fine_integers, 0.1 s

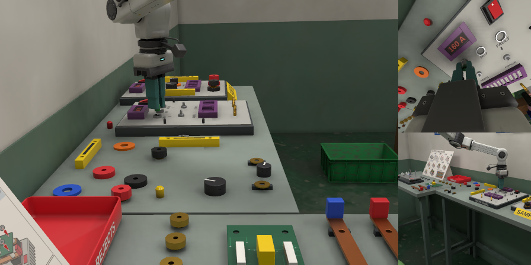R 809 -209 62, 0 1 -100, -56 -83 0, 11. Base. Camera 734 823 310, -3 -95 -30, -100 3 -3
80859,-20944,6207,-30005,9156,76,1119,0,0,0

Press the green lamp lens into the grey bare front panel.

80919,-20892,5946,-30006,9174,52,0,11,-21,-1
